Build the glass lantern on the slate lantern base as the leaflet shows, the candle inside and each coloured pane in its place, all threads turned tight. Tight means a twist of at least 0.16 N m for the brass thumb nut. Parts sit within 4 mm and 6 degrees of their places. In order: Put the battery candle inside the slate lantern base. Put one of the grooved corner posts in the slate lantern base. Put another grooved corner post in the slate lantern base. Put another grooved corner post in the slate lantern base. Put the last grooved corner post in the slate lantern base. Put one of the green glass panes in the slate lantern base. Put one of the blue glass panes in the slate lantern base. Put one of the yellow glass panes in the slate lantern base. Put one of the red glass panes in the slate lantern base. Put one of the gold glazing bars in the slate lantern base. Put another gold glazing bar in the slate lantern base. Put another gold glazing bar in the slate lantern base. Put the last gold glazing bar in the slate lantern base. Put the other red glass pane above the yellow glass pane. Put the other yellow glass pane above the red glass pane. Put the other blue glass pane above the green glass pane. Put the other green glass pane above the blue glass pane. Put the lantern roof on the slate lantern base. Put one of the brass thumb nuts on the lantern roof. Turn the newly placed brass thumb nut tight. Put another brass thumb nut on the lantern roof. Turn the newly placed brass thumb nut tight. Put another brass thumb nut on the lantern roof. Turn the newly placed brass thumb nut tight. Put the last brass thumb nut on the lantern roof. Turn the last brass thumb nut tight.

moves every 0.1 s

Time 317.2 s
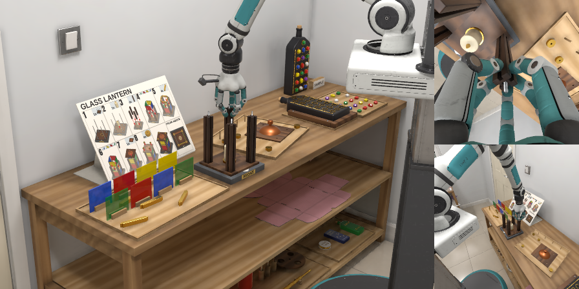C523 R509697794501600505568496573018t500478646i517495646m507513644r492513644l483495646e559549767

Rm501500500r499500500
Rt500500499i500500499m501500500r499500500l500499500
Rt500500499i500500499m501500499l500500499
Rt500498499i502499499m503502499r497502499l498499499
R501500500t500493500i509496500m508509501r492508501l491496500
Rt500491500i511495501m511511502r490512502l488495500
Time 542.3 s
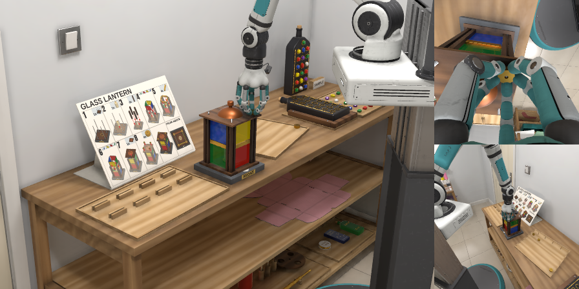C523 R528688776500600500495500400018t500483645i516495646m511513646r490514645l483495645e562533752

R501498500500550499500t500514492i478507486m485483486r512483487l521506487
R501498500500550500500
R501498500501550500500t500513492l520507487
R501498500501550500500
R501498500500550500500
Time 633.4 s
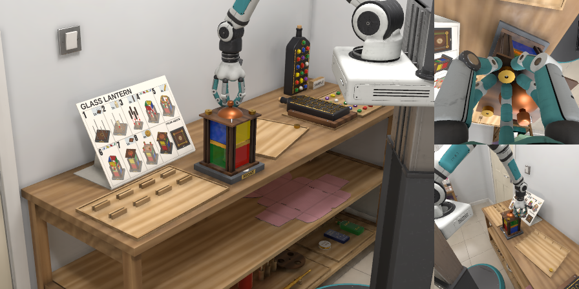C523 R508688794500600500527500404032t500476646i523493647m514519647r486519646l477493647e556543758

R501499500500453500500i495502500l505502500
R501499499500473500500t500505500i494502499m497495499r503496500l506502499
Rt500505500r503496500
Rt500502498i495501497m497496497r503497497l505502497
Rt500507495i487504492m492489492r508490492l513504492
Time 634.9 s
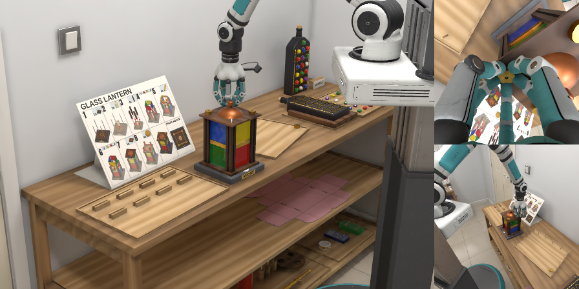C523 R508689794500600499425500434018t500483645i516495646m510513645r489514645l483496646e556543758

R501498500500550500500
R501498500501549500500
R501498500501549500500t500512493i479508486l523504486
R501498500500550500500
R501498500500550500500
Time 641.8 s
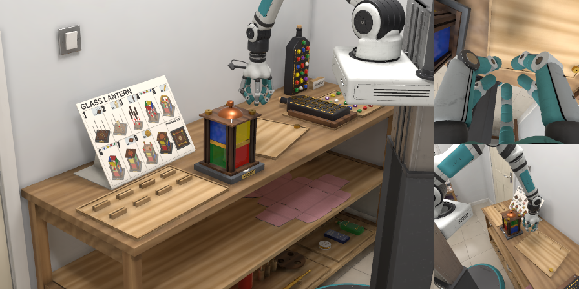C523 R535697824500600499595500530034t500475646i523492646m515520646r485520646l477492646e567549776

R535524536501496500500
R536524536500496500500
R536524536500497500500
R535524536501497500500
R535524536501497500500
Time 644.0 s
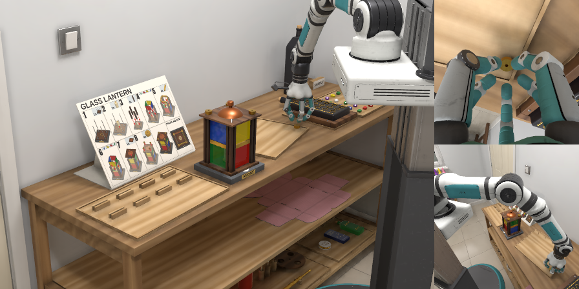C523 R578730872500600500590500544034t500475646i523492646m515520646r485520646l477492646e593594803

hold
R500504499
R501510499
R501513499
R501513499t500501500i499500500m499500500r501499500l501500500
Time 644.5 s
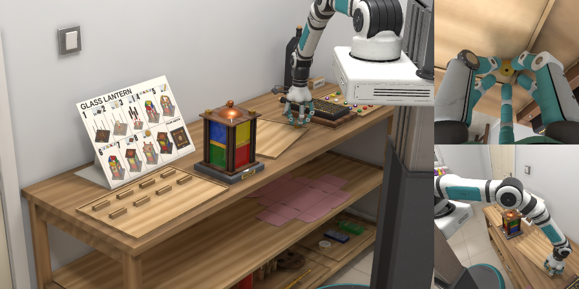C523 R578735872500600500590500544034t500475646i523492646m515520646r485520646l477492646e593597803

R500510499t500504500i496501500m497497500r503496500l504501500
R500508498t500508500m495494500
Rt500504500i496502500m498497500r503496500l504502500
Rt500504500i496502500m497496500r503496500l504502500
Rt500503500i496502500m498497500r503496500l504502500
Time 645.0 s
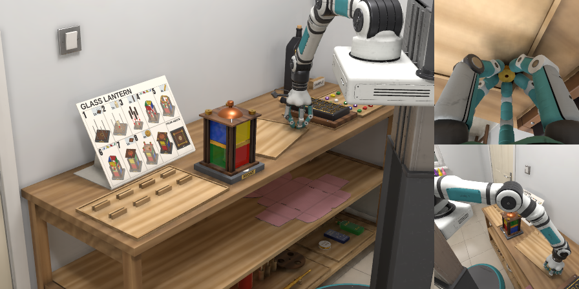C523 R578738872500600500590500544023t500481646i519494646m511516646r489516647l481494646e593601803

Rt500501499i499500499m499499499r501499499l501500499
Rt500503498i495501497m497495497r503495497l505501497
R500500499t500505497i492502495m495493495r505493495l508502495
hold
Rl507503496
R501497499
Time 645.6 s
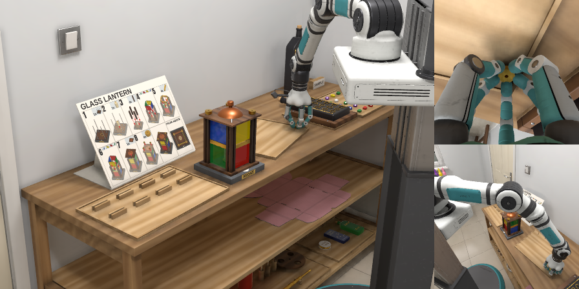C523 R578738872500600500590500544019t500482646i517494646m510514646r490514646l483494646e593601803

R501490499
R500482499
R498481497500496500500
R496483493500491500500
R492484487500484500500
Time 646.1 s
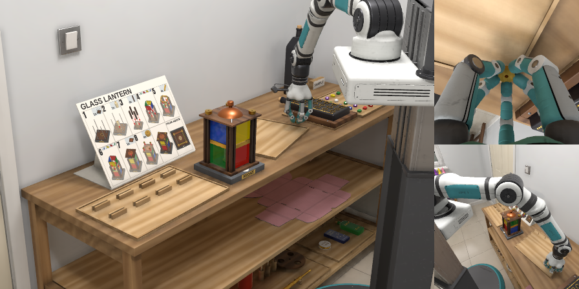C523 R578731870500600500587500550019t500482646i517494646m511514646r490514646l483494645e592593803

R488483481500475500500
R485481474500467500500
R483478470500462500500t500506497i492503496m495494496r505494496l508502496
R481477469500460500500t500507496i490503495m494493495r506493495l509502495
R481478469500460499500l510502495
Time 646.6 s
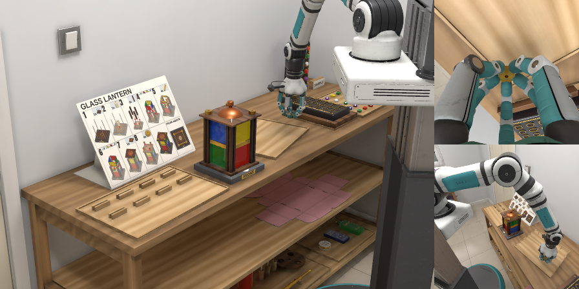C523 R569721857500600501542500591019t500482646i517495645m510514645r490514646l483494645e587576799

R481478468499460499500
R481478468499459500500
R482478469499459500500
R482479469499459500500
R481479468499459500500
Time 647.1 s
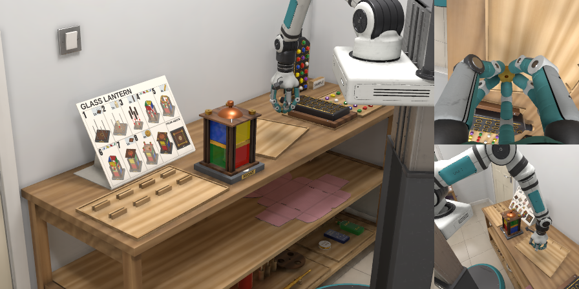C523 R559709840500600500467500594019t500482645i517495645m510514645r490514646l483494645e580560790

R481479469500459500500
R482479469500459500500
R482480468499460500500
R481480469499460500500
R481480469499459500500
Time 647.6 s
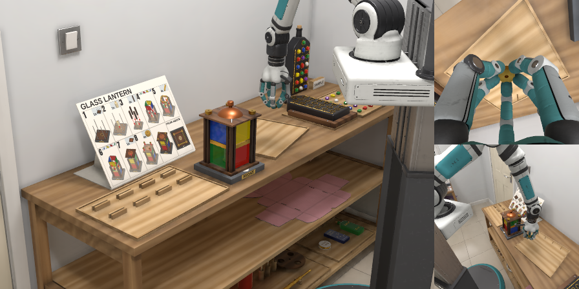C523 R549699823500600500411500545019t500482645i517495645m510514645r490514645l483494645e574547779

R482480468499459500500
R482481468500459500500
R482481469500459500500
R482482469499460500500
R482482469499460500500i490502495l509503495
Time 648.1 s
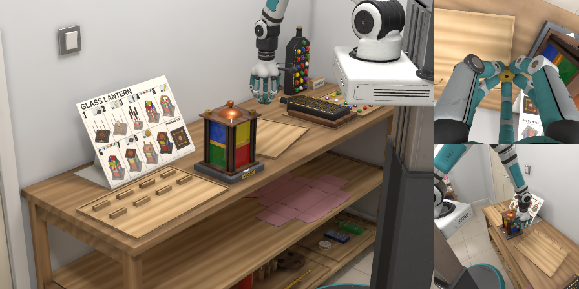C523 R539689806501600500405501470019t500482645i517495645m510514645r490514645l483494645e570537767

R482482469499459501500
R482483469499459501500
R482484468500459500500
R482484469500459500500
R482484469499460500500
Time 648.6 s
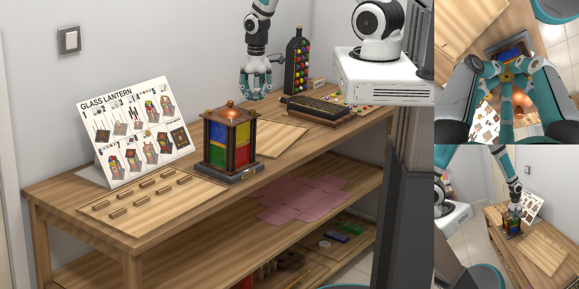C523 R529680789500600501453501412019t500482645i517494645m510514645r490514645l483494645e568530754

R482485469499460500500
R482487469500459500500
R482488469500459500500
R482490469499459500500
R482492470499459500500
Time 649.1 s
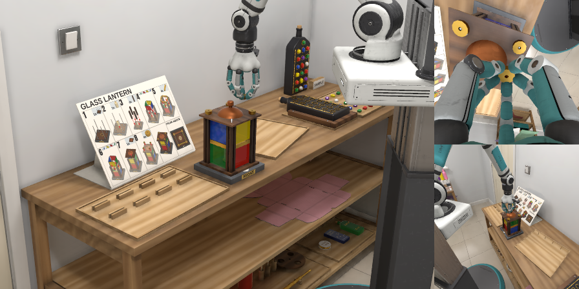C523 R519673772501600501527500404019t500482645i517494645m510514645r490514645l483494645e567526743

R482495470499460500500
R483500471499462501500
R485506474499466501500
R490514482499476500500
R495520490500486500500
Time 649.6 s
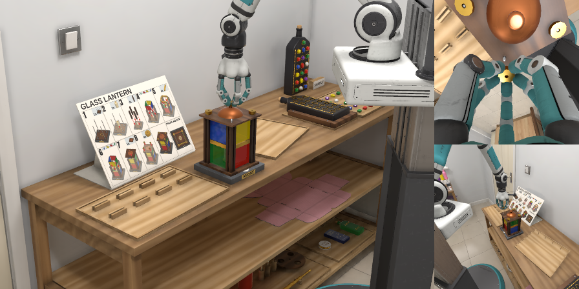C523 R510676758501600500580499440019t500482645i517494645m510514645r490514645l483494645e561528737

R499519497500494501500
R501514499
R502507500
R501502500
hold
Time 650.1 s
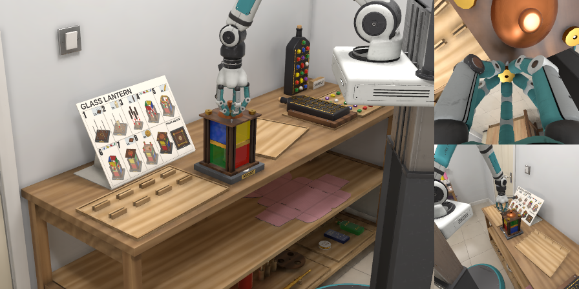C523 R510682757500600500583500444019t500482645i517494645m510514645r490514645l483494645e557531738

hold
hold
hold
R502499501
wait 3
R501500501
R501501501
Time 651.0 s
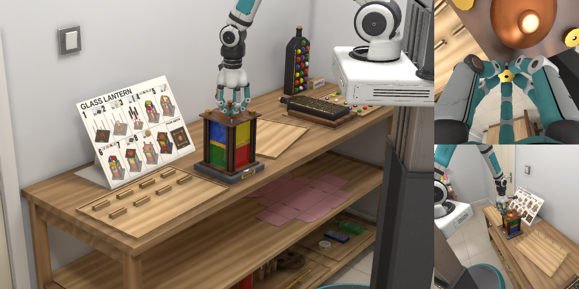C523 R510683757500600500583500444019t500482645i517494645m510514645r490514645l483494645e557531738

R501502501
R501504501t500507496i489501495l509502496
R501505500
R501505500
R501504500
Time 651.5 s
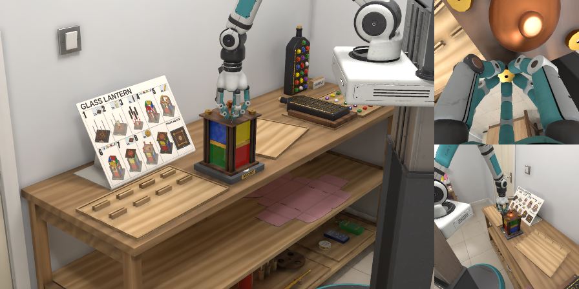C523 R510685757500600500583500444019t500482645i517494646m510514645r490514645l483494646e555533739

R501505500
R501505500
R501504500
R501502500
R501499500
hold
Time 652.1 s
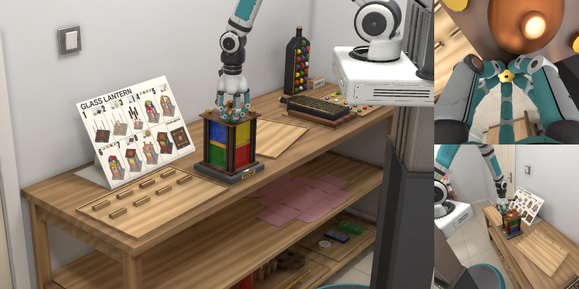C523 R510687757500600500583500444019t500482645i517494646m510514645r490514646l483494646e554534739

hold
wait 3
R501499501500503500500
R501500501500522500500
R500500501500542500500
R500500501500551500500
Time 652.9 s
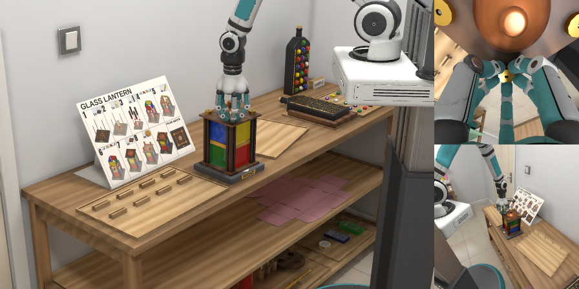C523 R510687757500600500561500421019t500483645i517494646m511514645r490514646l483494646e553535740

R501500501500553500500
R501500501500553500500t500507497i490503495m493494496r505492495
R501500501500553500500
R501499501500553500500
R501500501500554500500
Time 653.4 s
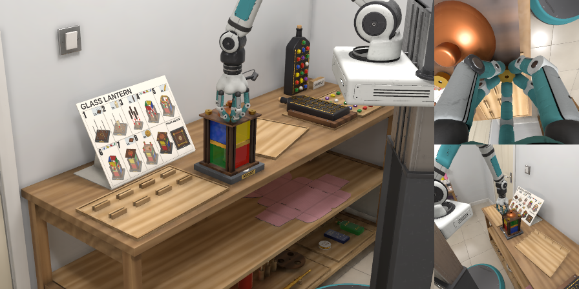C523 R510687757500600500467500406019t500483645i517495646m510515646r490514646l483495646e554535740

R501500501500554500500
R501499501500553500500
R501500501500553500500
R501500501500553500500
R501499501500553500500
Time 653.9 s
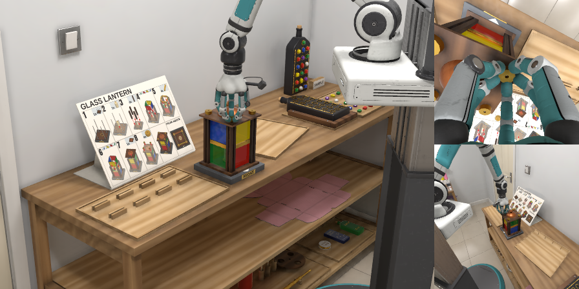C523 R510688757500600500403500477019t500483645i517495646m511515646r490514646l483495646e554535740

R501500501500553500500
R501500501500553500500
R501499501500553500500
R501499501500553500500
R501500501500553500500
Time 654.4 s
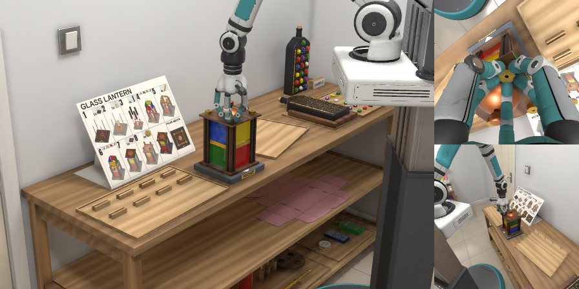C523 R510688757500600500427500569019t500483645i517495646m510515646r490514645l483494646e554535740

R501500501500553500500
R501499501500553500500
R501499501500553500500
R501499501500553500500
R501499501500554500500
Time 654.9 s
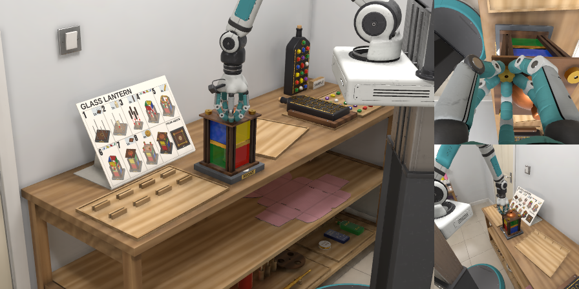C523 R510688757500600500518500598019t500483646i517494646m510514646r490514645l483494646e554535740

R501499501500554500500
R501499501500553500500
R501499501500553500500
R501500501500553500500i491502495m494494496r505494496
R501500501500553500500t500503498i496501498m497497498r502497498l504501498
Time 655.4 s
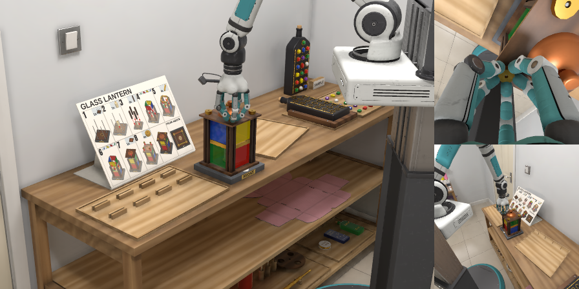C523 R510688757500600499593500538019t500483646i517495646m510514646r489514645l482494646e554535740

R501499501500553499500t500499500i501500500m501500500r501500500l501500500
R501499501500539499500r500501500l499500500
R500500501500518500500t500499500i501500500m501501500
Rt500499500i501500500r499500500
R501499500t500498500i502499500m501502500r499501499l499499499
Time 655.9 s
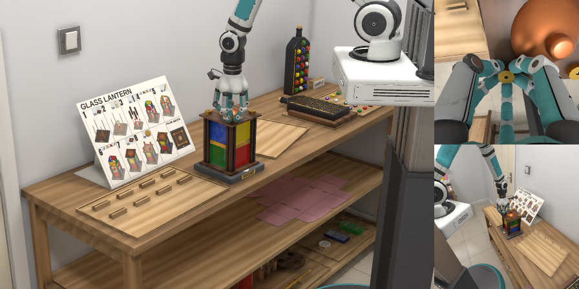C523 R510688757500600499599500483023t500481646i518494646m512516646r489516646l480494646e553535740

Rt500497500i503499500m501503500r498501499l497498499
Rm501502500r498501499
R501500500500486500500r499501500l499499500
R501501500500465500500t500499501i502499501m501501501r499502501l499500501
R501501500500451500500t500498501
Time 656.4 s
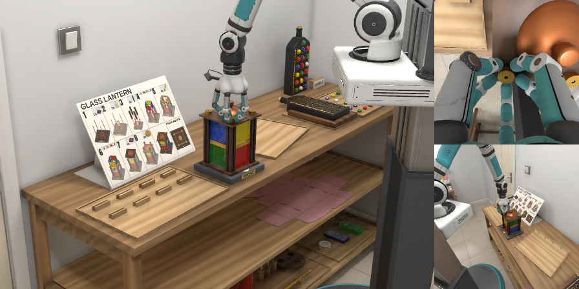C523 R510688757500600499600500498028t500478646i521493646m513518646r487517645l478492645e553535740

R501500500500447501500i502499501m501501501l499500501
R501499500500447501500m501501500
R502499500500447500500i501500500
R501500500500447500500
R501500500500447500500
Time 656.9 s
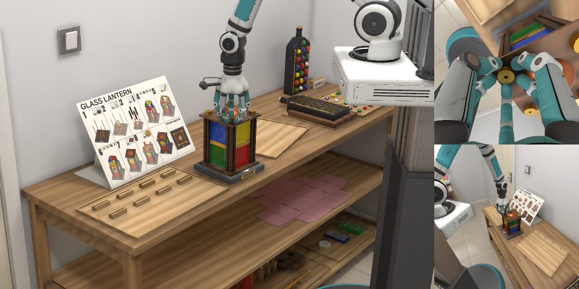C523 R510688757500600500548500588031t500476647i523493647m514519647r486519646l477492647e553535740

R501499500500447500500r499501501
R501499500500447500500
R501499500499448500500
R501499500499448500500
R501499501500447501500
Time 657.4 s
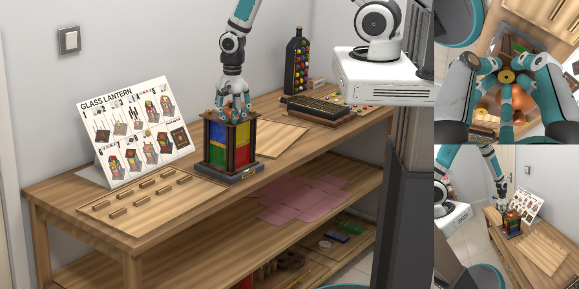C523 R510688757501600500453501589032t500476647i523493646m514519647r486519647l477492647e553535740

R501499501500447501500
R501499500500447500500
R501500500500447500500
R501500500500447500500
R501499500500447500500
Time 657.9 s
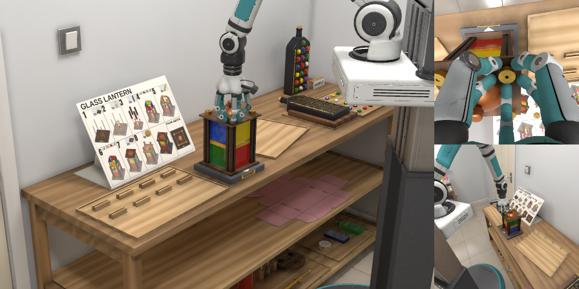C523 R510688757500600500400500509032t500476647i523493646m514519647r486519647l477492647e553535740

R501499500500447500500
R501499500500447500500
R501499500500447500500
R501499500500447501500
R501499500500447501500
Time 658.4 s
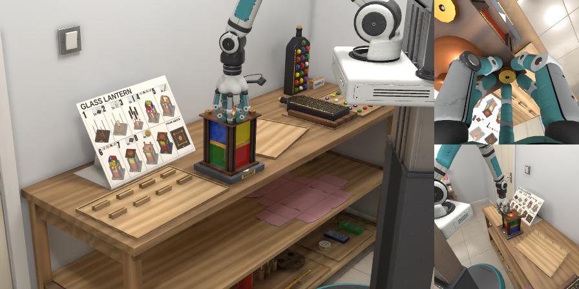C523 R510688757500600500438500421032t500476647i523493646m514519647r486519647l477492647e553535740

R501499500500447500500
R501500500500447500500
R501500500500447500500
R501499501500447500500
R501499500500447500500t500503500i498501500m498498500r502497500l503501500
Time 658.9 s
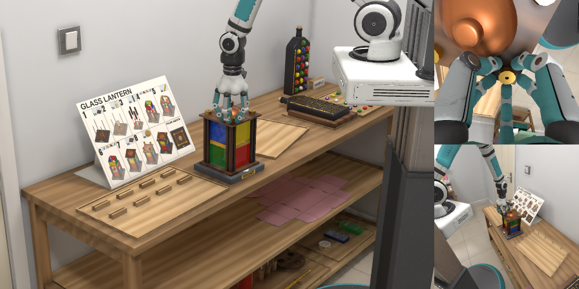C523 R510688757500600500532500405032t500476647i523493646m514519647r486519647l477492647e553535740

R501499500500447500500t500505500i496501500m497496500r504495500l505502500
R501499500500454501500t500505500i495501500
R501499500500474501500t500505500i495501500m497496500r504495499l505502500
R501499500500491500500t500504500i495502500m498496500r501499499l504501500
Rt500503498i497501498m498496498r504495497l504501498
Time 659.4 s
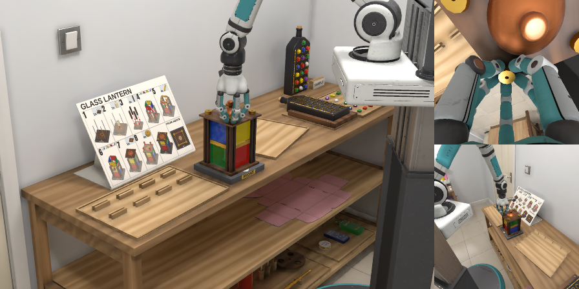C523 R510688757500600500582500443022t500482647i518494647m511516647r488515647l482494647e553535740

R501500501t500505496i492503495m495493495r507492494l508503495
R501500501500507500500t500506496i491503494m494491494r509490494l510503494
R501499501500527500500m494492494r509491494
R501499501500545500500t500507497i490504495m493491494r509489493l511503494
R501499501500552500500t500508496i489505494m492490493r510488492l512503493
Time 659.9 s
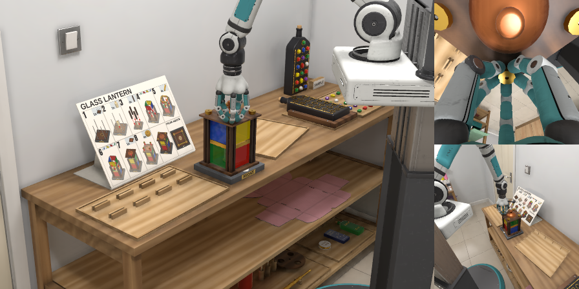C523 R510688757500600500565500424019t500483646i516494646m511514646r489514647l483495646e553535740

R501499501500553500500i488505493m491489492l513503492
R501499500500553500500t500508495
R501499500500553500500
R501499501500554500500i488506492l512503493
R501499501500554500500
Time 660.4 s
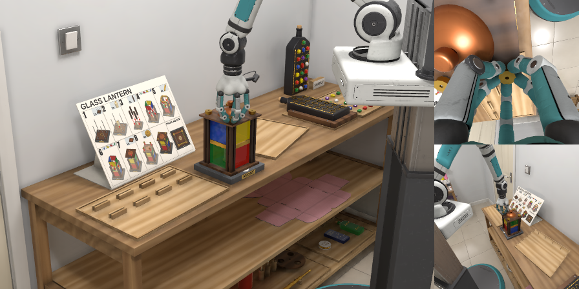C523 R510688757500600499462499408019t500483645i516493646m511514646r489514646l484495645e553535740

R501499500500553500500
R501499500500553500500
R501498501500553499500t500508496i489507493m490490492r509488492l512502493
R500498501500553499500
R500499501500553500500
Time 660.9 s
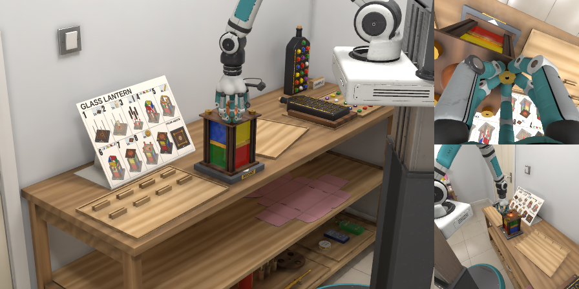C523 R510688757501600499402500482018t500483646i517494645m511514646r489513646l484495645e553535740

R501498501500553500500
R501498501500553500500
R500499501500553500500
R500498501500553500500
R500498501500554500500
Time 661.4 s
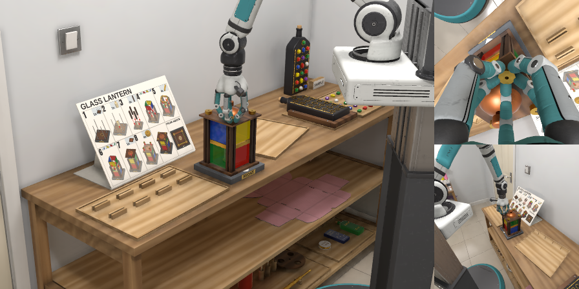C523 R510688757500600499431501573018t500483646i517494645m510514645r489513646l484494645e553535740

R500498501501554500500
R501498501501553500500
R501498501500553500500
R501498501500553500500
R501498501500553500500
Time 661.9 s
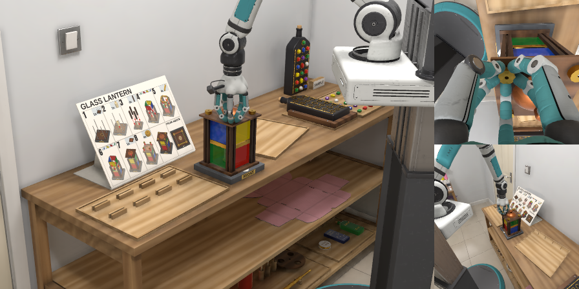C523 R510688757501600500514500599018t500483646i517494645m510514645r489513646l484494645e553535740

R501498501500553500500
R501498501500554500500
R501498501500554500500
R501498501501553500500t500507496i491506495m493493495r509492494l510502495
R501498501501553500500t500503499i497502498m497497498r503497498l504501498
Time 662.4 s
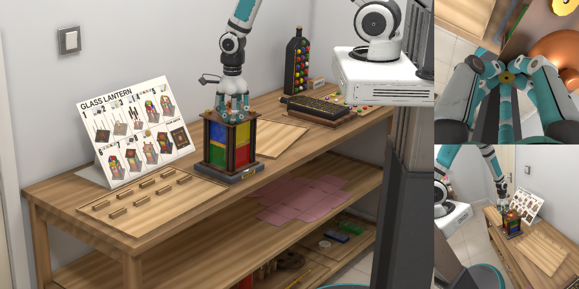C523 R510688757501600500595500533019t500483646i517494645m510514645r488513646l484494646e553535740

R501498501500552500500t500499500i501500500m501500500r500501500l500500499
R501498501500535500500l499500500
R501499501500514500500t500499500i501500500m500501500r500500499
Rt500499500i501500500m500501500l500499500
Rt500497500i503499500m501503500r499501500l499498500
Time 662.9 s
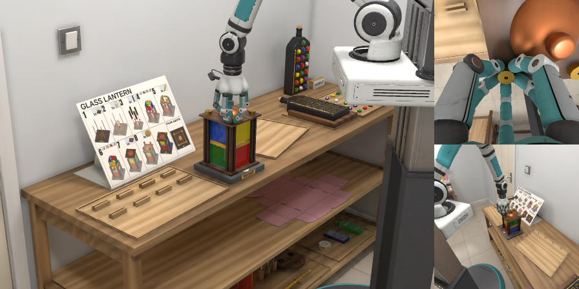C523 R510688757500600499598500481022t500481646i518493646m511515646r487515647l481494646e553535740

Ri503499500m502503500r498502500l498498499
Ri502499500m501502500r498502500l498498499
R501499500500493500500l499499500
R501499500500474500500t500498500i501500500m501501500r499502500l499500500
R501499500500456501500i502500501r500502500l499500501
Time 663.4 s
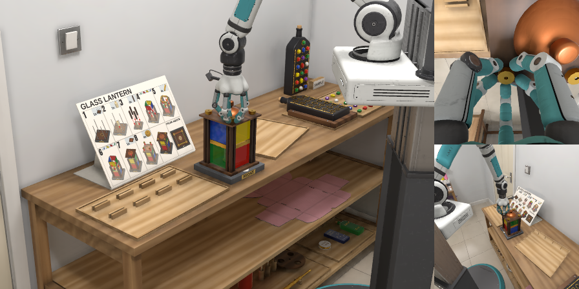C523 R510688757500600500600500491028t500478646i521492646m512518646r485517646l479492646e553535740

R501499500500448501500m501502501l498500501
R501499500500447500500m501501501
R501499500500447500500r500501500
R501500500500447500500
R501500500500447500500
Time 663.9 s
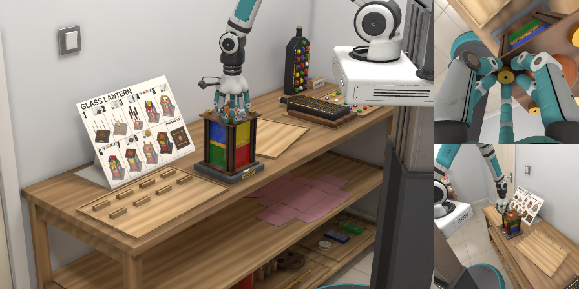C523 R510688757500600500557500583031t500476646i522492646m514519647r486519647l477492646e553535740

R501499500500447500500
R501499500499447500500
R501499500499446500500
R501499501500447501500
R501499500500447501500
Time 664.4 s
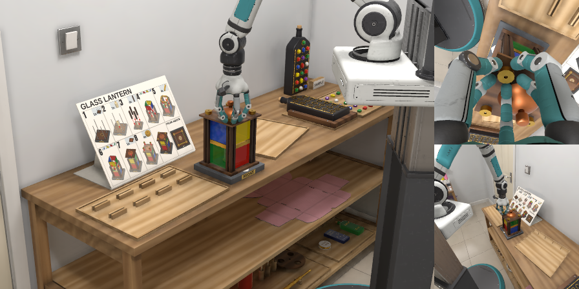C523 R510688757500600500461500592032t500476646i522492646m514519647r486519647l477492647e553535740

R501499500500447500500
R501499500500447500500
R501500500500447500500
R501500500500447500500
R501499500500447500500
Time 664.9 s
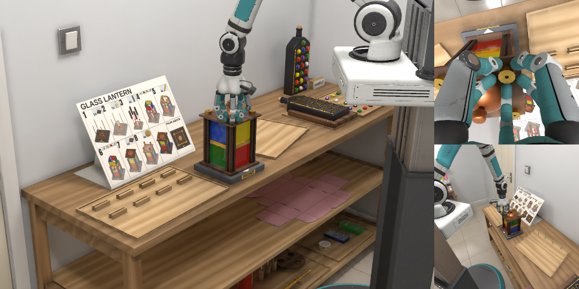C523 R510688757500600500402500518032t500476646i522492646m514519647r486519647l477492647e553535740

R501499500500447500500
R501499500500447500500
R501499500500447500500
R501499500500447500500
R501499500500447500500
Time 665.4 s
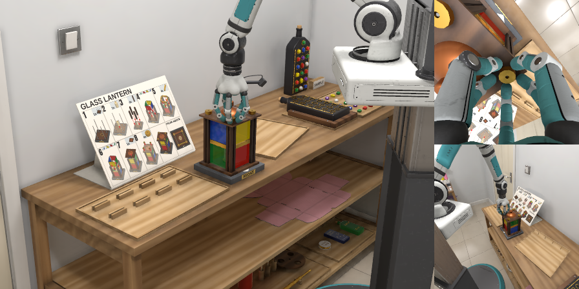C523 R510688757500600500432500427032t500476646i522492646m514519647r486519647l477492647e553535740

R501499501500446501500
R501499501499446501500
R501500500500447500500
R501500500500447500500
R501499500500447500500i499501500m499499500r501499500l501501500
